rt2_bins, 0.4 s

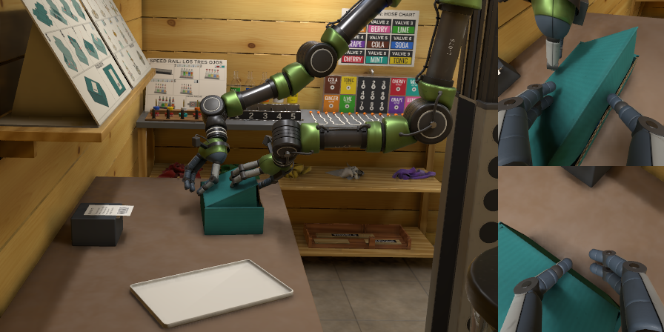R 688 -2 885, 42 31 -85, 68 -73 8, 24, tips 0 -21 146, 12 20 147, -12 20 146. L 546 41 914, 62 -48 -62, -76 -56 -32, 77, tips 0 48 146, 12 -45 147, -12 -49 146. Base. Camera 646 1706 1422, -6 -96 -27, -100 5 3

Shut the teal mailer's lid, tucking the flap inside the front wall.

0 128 128 128 128 128 128 198 128 128 128 128 128 128 128 128 128 114 127 114 125 156 128 133 128 124 128 128 132 128 128 131 127 128 128 128
